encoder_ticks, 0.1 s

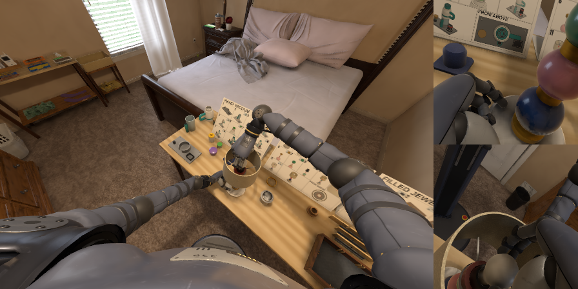R joints 60 18 -69 74 96 -97 -97, 467 -44 303, 0 0 -100, -86 51 0, 38, tips 15 19 124, 24 72 125, 6 72 125, -10 43 56, -22 42 51. L joints 21 13 -56 46 136 -21 -54, 474 -11 40, -14 -77 -63, -98 18 0, 40, tips 17 -9 125, 16 -84 126, 6 -43 74, -10 -40 66, -21 -39 60. Torso joints 923. Base. Camera 123 13 857, 60 10 -79, 16 -99 0
2730,2256,1267,2888,3144,944,946,38,15,19,124,24,72,125,6,72,125,-10,43,56,-22,42,51,2285,2194,1416,2570,3596,1805,1432,40,17,-9,125,16,-84,126,6,-43,74,-10,-40,66,-21,-39,60,923,0,0,2048

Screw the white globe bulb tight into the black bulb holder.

2685,2319,1310,2977,3121,1058,1145,24,16,33,122,23,66,124,6,66,124,-10,42,57,-21,42,51,2284,2190,1417,2563,3595,1807,1428,39,13,-10,125,14,-85,125,6,-43,74,-10,-40,67,-21,-39,59,922,0,0,2048
